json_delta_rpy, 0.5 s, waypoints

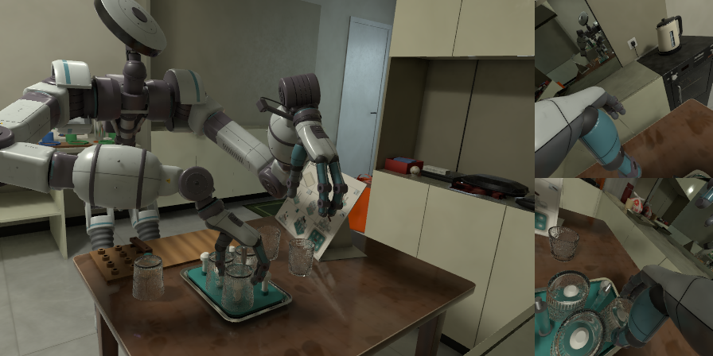R 728 104 103, -3 1 -100, 70 71 -1, 65, tips 21 15 153, 33 100 155, 9 100 155. L 871 188 331, -1 -6 -100, -100 -1 1, 102, tips 22 3 153, 34 -119 155, 9 -119 155. Base. Camera 1494 -330 572, -81 53 -24, 53 85 7

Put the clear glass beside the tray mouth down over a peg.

{"right": {"position": {"x": 0.0, "y": -0.2, "z": 1.0}, "rotation": {"roll": -0.1, "pitch": 0.1, "yaw": 0.0}, "grip": 0.62, "thumb": {"thumb_x": 0.1, "thumb_y": -5.6, "thumb_z": -0.2}, "index": {"index_x": 0.3, "index_y": 6.1, "index_z": -0.1}, "middle": {"middle_x": 0.0, "middle_y": 6.4, "middle_z": -0.1}}, "left": {"position": {"x": -82.0, "y": 34.6, "z": 49.4}, "rotation": {"roll": 1.0, "pitch": -0.1, "yaw": -2.5}, "thumb": {"thumb_x": 0.1, "thumb_y": 0.0, "thumb_z": 0.0}, "index": {"index_x": 0.0, "index_y": -0.1, "index_z": 0.0}, "middle": {"middle_x": 0.0, "middle_y": -0.2, "middle_z": 0.0}}, "base": {"forward": 0.1, "left": 0.0, "turn_left": 0.0}}
